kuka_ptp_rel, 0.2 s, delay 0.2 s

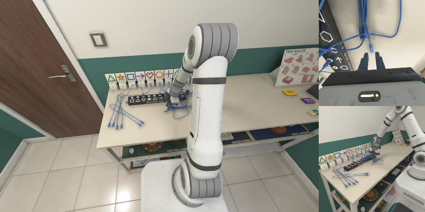R joints 3 29 117 23 38 -119, 520 32 57, -2 24 -97, -99 -12 -1, 20. Torso joints 519. Base. Camera 1 143 687, 64 -6 -76, -9 -100 0

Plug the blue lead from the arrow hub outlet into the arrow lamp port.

PTP_REL {A1 0.02, A2 0.11, A3 -0.13, A4 -0.02, A5 0.07, A6 0.02}
